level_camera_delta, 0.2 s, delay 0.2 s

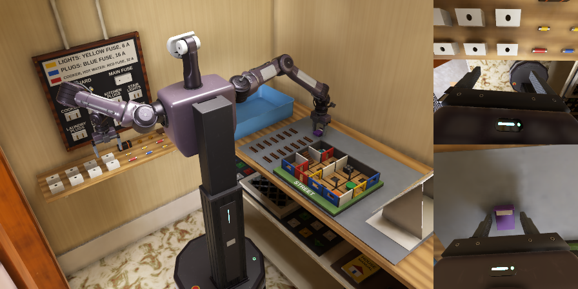R 501 1154 1780, 0 100 0, 58 0 -81, 62. L -643 1038 1548, 0 100 0, 88 0 48, 110. Base. Camera 1189, -4 56 83, 100 8 0

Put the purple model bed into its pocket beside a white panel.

R499499500501500500452 L500500500 B500500500
